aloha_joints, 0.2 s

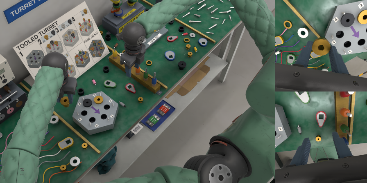R joints 106 24 -97 115 -78 83 -103, 616 72 150, 1 1 -100, 21 -98 -1, 49. L joints 118 66 -113 116 101 -88 1, 672 376 161, 1 1 -100, -73 -68 -1, 38. Torso joints 451. Base. Camera -23 643 1198, 42 -40 -82, -67 -74 2
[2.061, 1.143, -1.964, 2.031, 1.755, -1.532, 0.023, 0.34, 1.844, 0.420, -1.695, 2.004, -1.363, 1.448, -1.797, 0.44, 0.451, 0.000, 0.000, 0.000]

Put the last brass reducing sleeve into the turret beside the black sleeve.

[2.054, 1.128, -1.952, 2.110, 1.766, -1.516, -0.033, 0.00, 1.857, 0.519, -1.695, 2.076, -1.351, 1.467, -1.806, 0.44, 0.451, 0.000, 0.000, -0.001]
